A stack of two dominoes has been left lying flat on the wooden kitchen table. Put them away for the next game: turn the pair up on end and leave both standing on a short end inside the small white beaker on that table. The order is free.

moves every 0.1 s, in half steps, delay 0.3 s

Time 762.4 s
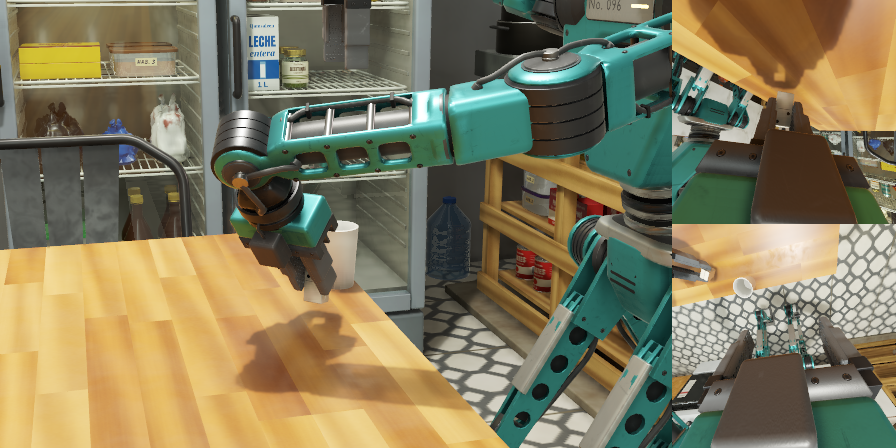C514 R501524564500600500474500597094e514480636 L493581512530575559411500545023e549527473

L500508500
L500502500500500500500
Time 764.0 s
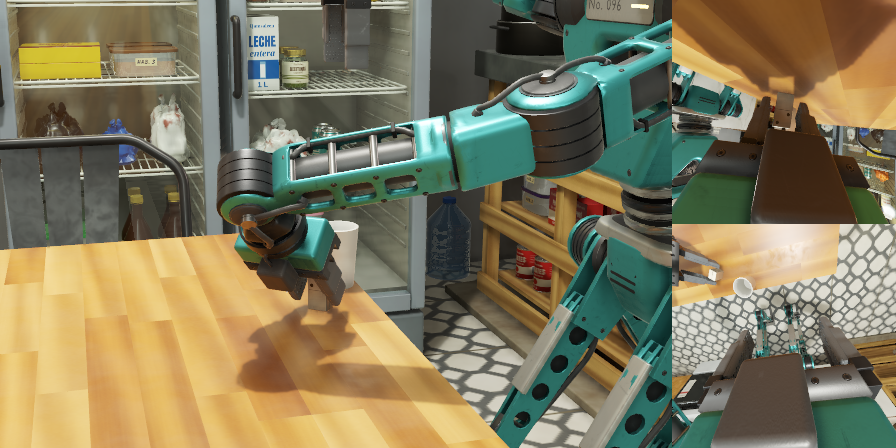C514 R502524564500600500474500597094e514480636 L494585514529570565409500541038e549530475

L497488500466542526500
L497488500465546530500
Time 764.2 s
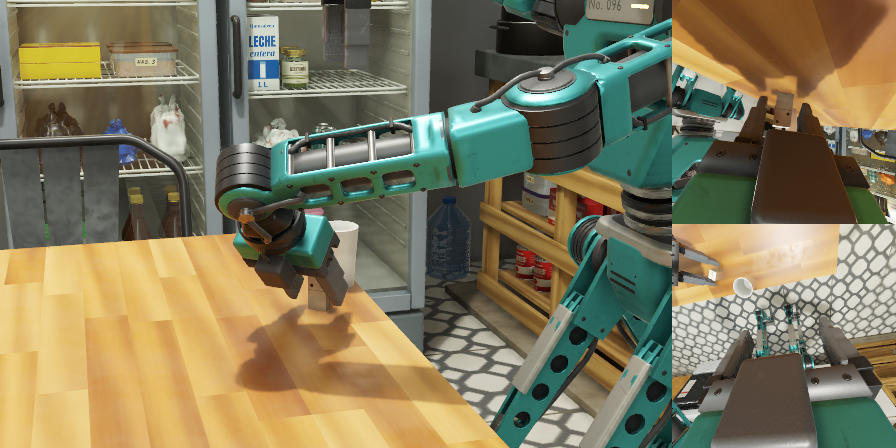C514 R501524564500600500474500597094e514480636 L494584514531575558412500547046e548527475

L497488500466546534500
L496488499471546538500
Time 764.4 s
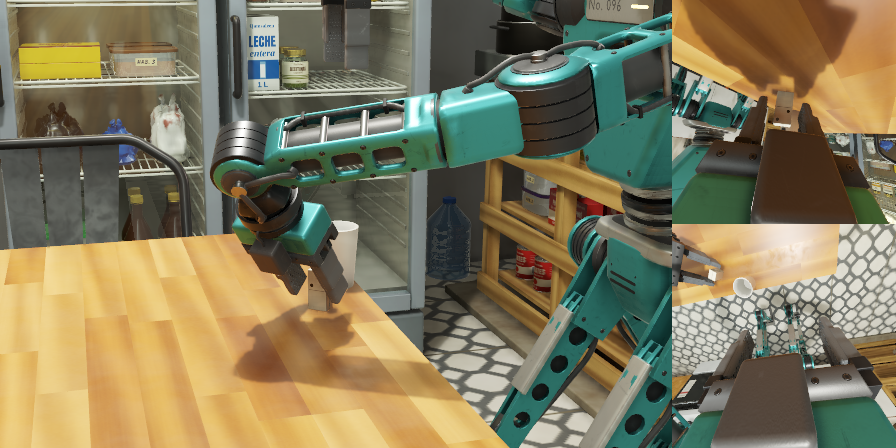C514 R501524564500600500474500597094e514480635 L494583514532584544420499560046e547523475

L497488497475546539500e509466473
L497490500478546539500e514466470
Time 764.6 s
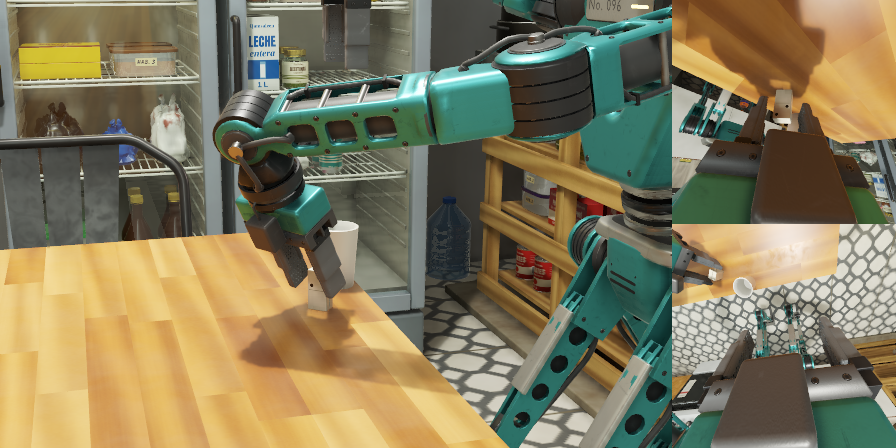C514 R501524564500600500474500597094e514480635 L493582514528592526432500573046e546519474

L497490503481546542500e517474467
L497492503486546545500e522482461
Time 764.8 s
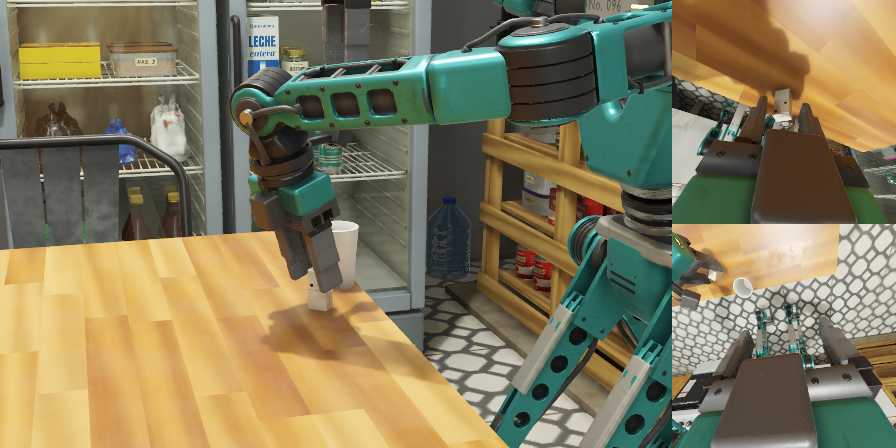C514 R501524564500600500474500597094e514480635 L493581514520597515442499582046e547518473

L499492501489546544500e528488458
L499492501494546546500e532492453
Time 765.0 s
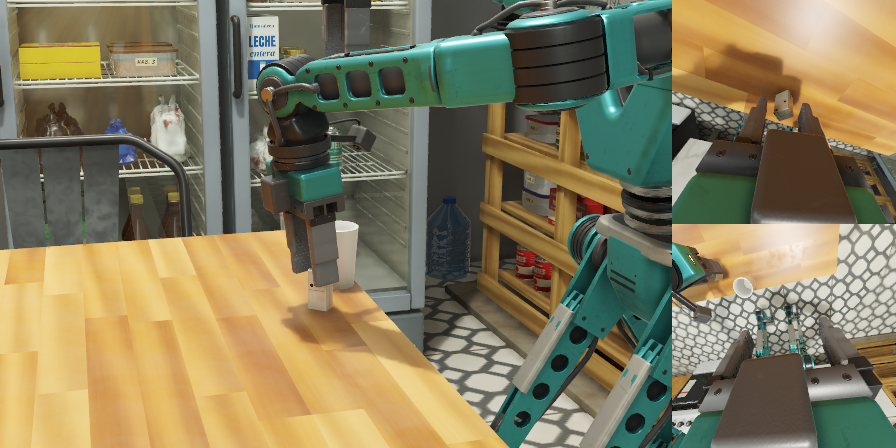C514 R501524564500600500474500597094e514480636 L492579514503600502462500592046e549513468

L497494503498546547491
L497492503502546545500
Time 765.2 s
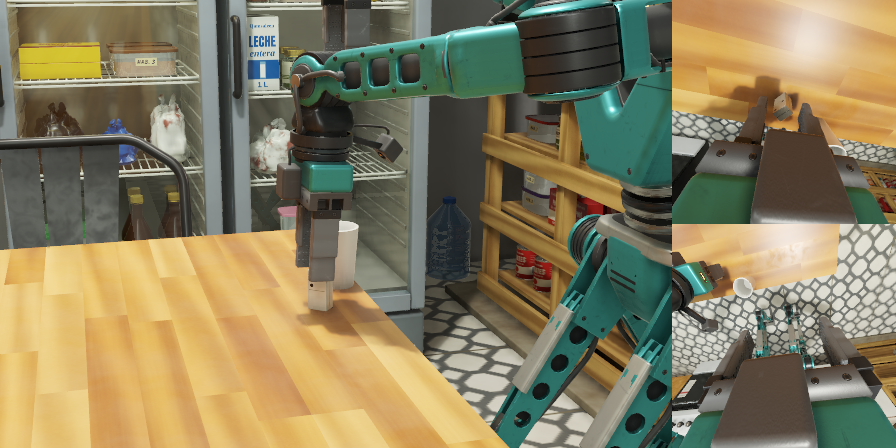C514 R501524564500600500474500597094e514480636 L492578514485599497479499598046e552511463

L499492504506546544500
L500496506509542541500
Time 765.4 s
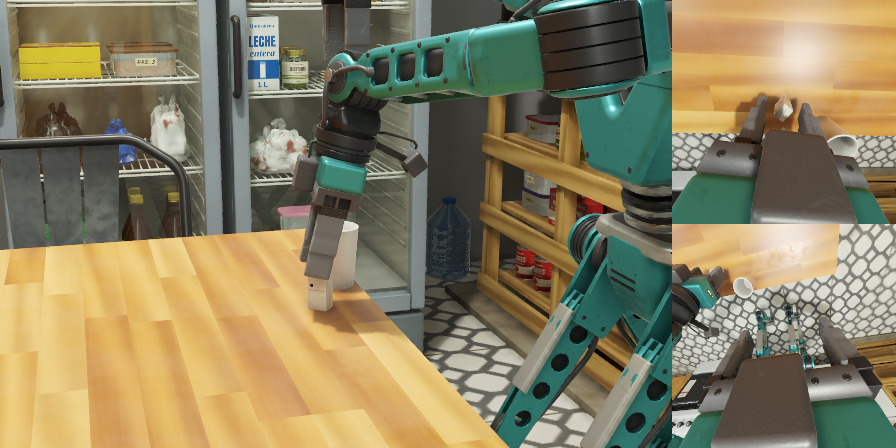C514 R502525564500600500474500597094e515481635 L492578514468595499497500600046e557511457

L499496504510536536500
L500498503510528528500
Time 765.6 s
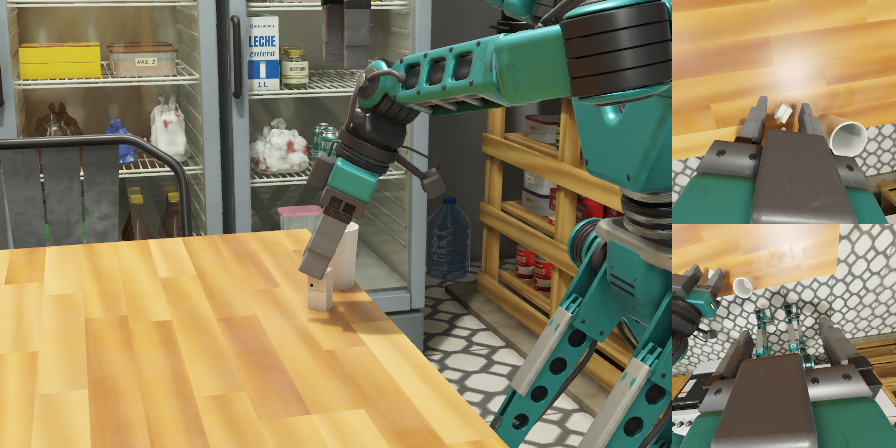C514 R502524564500600500474500597094e515481635 L492577515452588507515500599040e562513452

L501500501508520518500
L500500500505510510500
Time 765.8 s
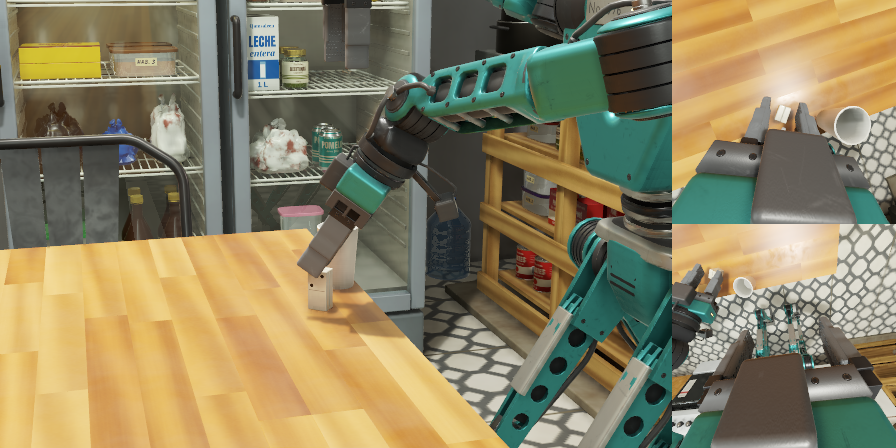C514 R502524564500600500474500597094e515481635 L492576515444581516527500596037e565514449

hold
hold
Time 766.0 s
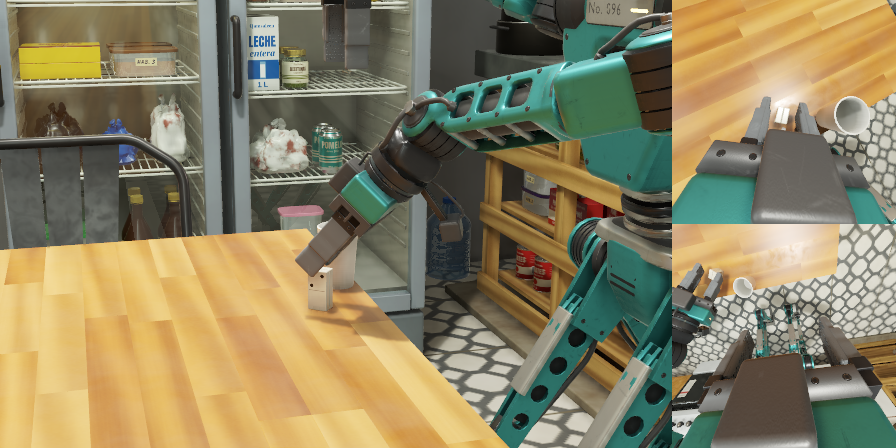C514 R502524564500600500474500597094e515481635 L492576515437574525537500593037e570516446

hold
L500500500500500500492
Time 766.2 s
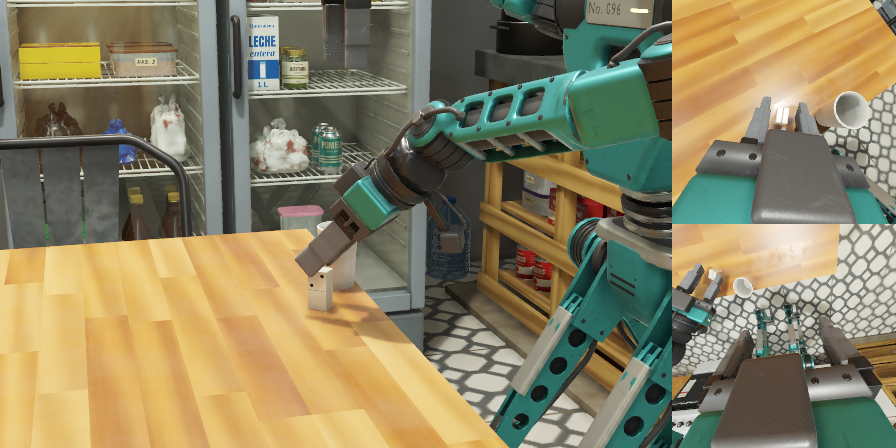C514 R502524564500600500474500597094e515481635 L492576515436571529541500591037e572517445

L500500503500502500500
L500500503500504500476
L500500503500504500500
hold
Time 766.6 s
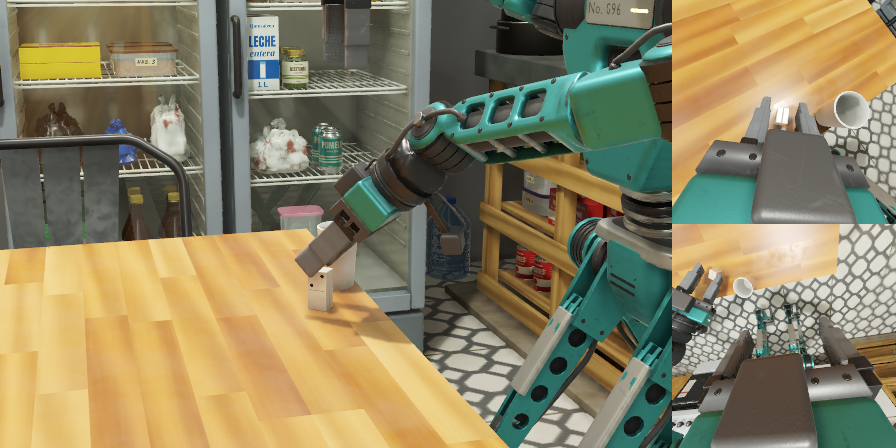C514 R502524564500600500474500597094e515481635 L492576516435570529542500591037e572517445

hold
L500498500
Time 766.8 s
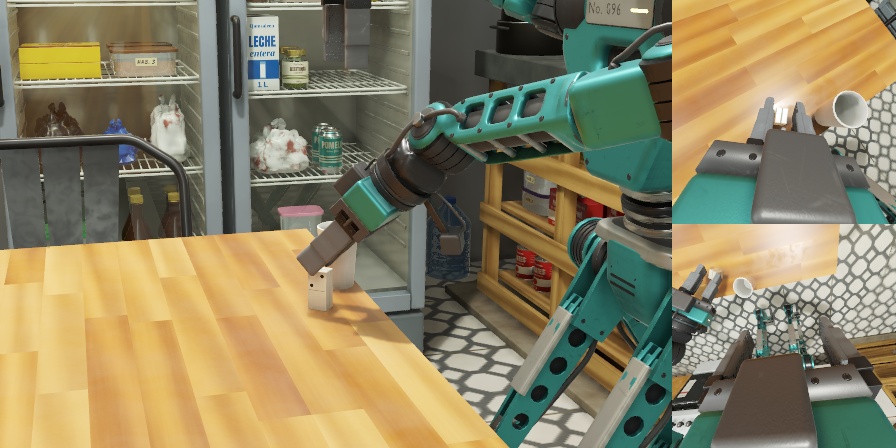C514 R501524564500600500474500597094e515481635 L492576516436570531543500590019e572517445

L500484500500504500500
L501464501500508500506
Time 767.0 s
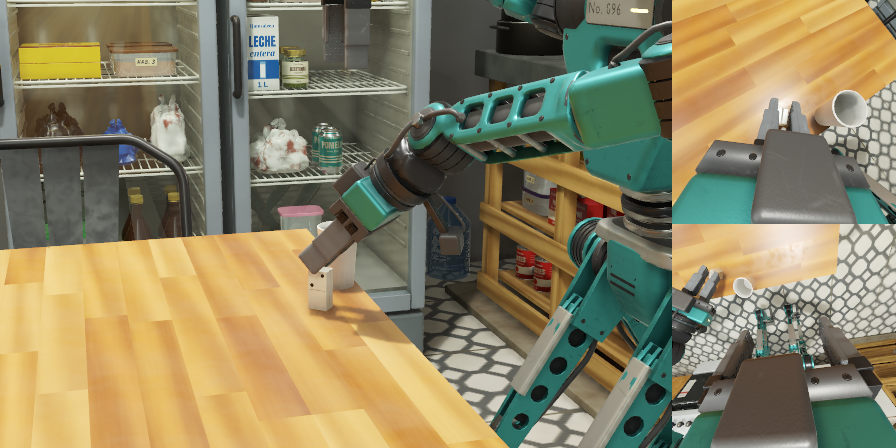C514 R502524564500600500474500597094e515481635 L492576516436570531544500590017e572517445

L503442506500514500500
L503426514500520500500
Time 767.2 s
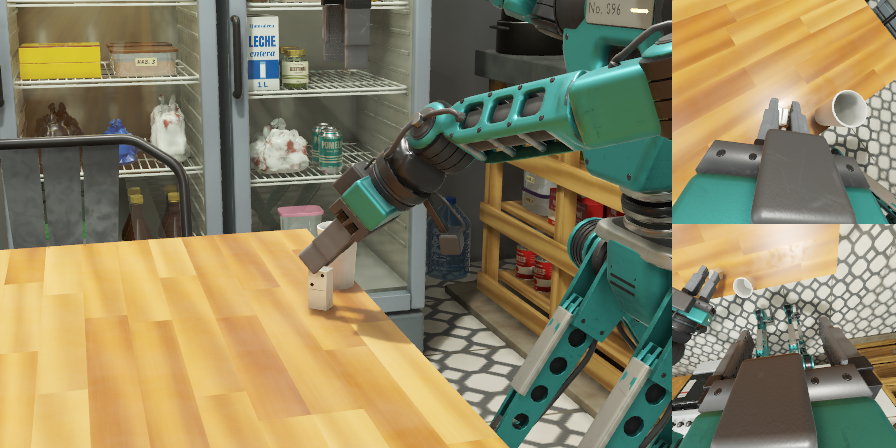C514 R501524564500600500474500597094e515481635 L492575516436570532545500589017e572516444

L509422535500526500500
L516432560500530500500
